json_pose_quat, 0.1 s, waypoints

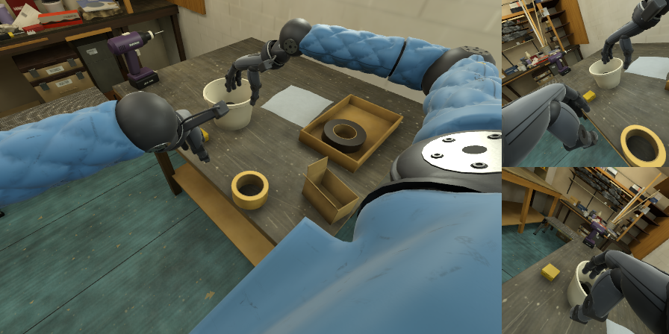R 545 -446 200, 16 9 -98, 98 8 17, 67, tips 16 5 123, 27 88 125, 6 89 125, -16 89 121. L 433 -223 208, -4 -30 -95, -95 31 -6, 39, tips 17 -18 124, 26 -74 125, 6 -74 125, -15 -74 121. Camera 98 -57 552, 48 -45 -75, -69 -73 0
{"right": {"position": [0.545, -0.446, 0.200], "rotation": [0.029, 0.671, 0.735, 0.090], "gripper": 0.067, "thumb": [0.016, 0.005, 0.123], "index": [0.027, 0.088, 0.125], "middle": [0.006, 0.089, 0.125], "ring": [-0.016, 0.089, 0.121]}, "left": {"position": [0.433, -0.223, 0.208], "rotation": [0.105, 0.578, -0.801, 0.114], "gripper": 0.039, "thumb": [0.017, -0.018, 0.124], "index": [0.026, -0.074, 0.125], "middle": [0.006, -0.074, 0.125], "ring": [-0.015, -0.074, 0.121]}}

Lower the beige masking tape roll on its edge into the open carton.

{"right": {"position": [0.519, -0.435, 0.208], "rotation": [0.028, 0.645, 0.757, 0.101], "index": [0.027, 0.089, 0.125], "middle": [0.006, 0.090, 0.125]}, "left": {"position": [0.429, -0.246, 0.190], "rotation": [0.119, 0.560, -0.809, 0.131], "gripper": 0.036, "thumb": [0.017, -0.024, 0.123], "index": [0.026, -0.070, 0.124]}}
